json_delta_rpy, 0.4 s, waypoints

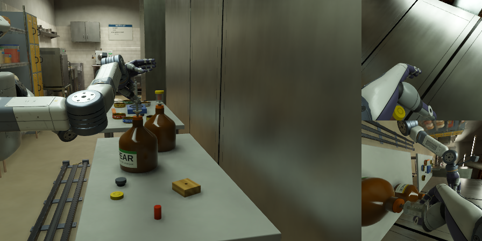R 561 128 291, 67 25 -70, -34 94 1, 20, tips 16 22 124, 16 69 125, 7 45 62, -10 43 56, -22 42 51. L 643 367 420, 83 -56 0, -52 -77 -36, 96, tips 15 12 123, 21 -106 124, 4 -106 125, -13 -107 122, -28 -104 102. Camera 462 -1131 479, 22 95 -21, 97 -22 0

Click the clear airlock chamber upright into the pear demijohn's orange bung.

{"right": {"position": {"x": 0.0, "y": 0.0, "z": -12.0}, "rotation": {"roll": 0.1, "pitch": 0.7, "yaw": 0.0}, "grip": 0.05, "thumb": {"thumb_x": 1.4, "thumb_y": 15.6, "thumb_z": -3.8}, "index": {"index_x": 1.7, "index_y": -14.5, "index_z": -4.0}, "middle": {"middle_x": 0.0, "middle_y": -0.5, "middle_z": 0.2}, "ring": {"ring_x": -0.2, "ring_y": -0.2, "ring_z": -0.1}, "little": {"little_x": 0.3, "little_y": 0.1, "little_z": 0.0}}, "left": {"position": {"x": -0.3, "y": 0.4, "z": 0.1}}}
